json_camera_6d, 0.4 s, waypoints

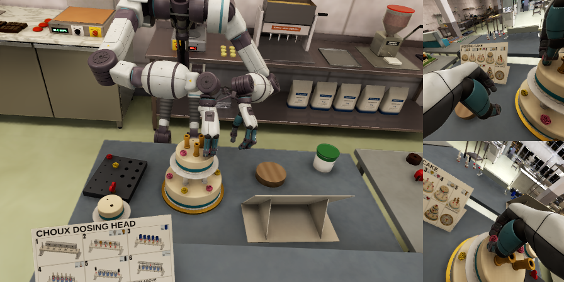R -5 33 1221, -7 79 61, -1 61 -79, 15, tips 22 39 153, 30 75 154, 5 74 154. L 117 5 1372, -34 86 38, -61 -51 61, 37, tips 22 -29 154, 30 -87 155, 6 -87 154. Base. Camera 1021, 8 -79 -61
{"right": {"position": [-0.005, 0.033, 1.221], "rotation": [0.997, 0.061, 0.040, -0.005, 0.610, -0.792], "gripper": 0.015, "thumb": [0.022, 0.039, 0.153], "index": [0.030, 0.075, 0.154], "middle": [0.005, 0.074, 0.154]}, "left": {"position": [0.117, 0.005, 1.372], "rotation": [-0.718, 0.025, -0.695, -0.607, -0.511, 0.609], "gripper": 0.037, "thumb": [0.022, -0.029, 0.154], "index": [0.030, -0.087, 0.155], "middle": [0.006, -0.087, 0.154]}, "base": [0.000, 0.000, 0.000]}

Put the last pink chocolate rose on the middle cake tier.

{"right": {"position": [-0.005, 0.024, 1.214], "rotation": [0.997, 0.063, 0.042, -0.006, 0.612, -0.791], "gripper": 0.022, "thumb": [0.022, 0.035, 0.153], "index": [0.030, 0.079, 0.155], "middle": [0.005, 0.079, 0.154]}, "left": {"position": [0.117, 0.005, 1.371], "rotation": [-0.718, 0.025, -0.695, -0.607, -0.511, 0.609], "gripper": 0.037, "thumb": [0.022, -0.029, 0.154], "index": [0.030, -0.087, 0.155], "middle": [0.006, -0.086, 0.154]}, "base": [0.000, 0.000, 0.000]}
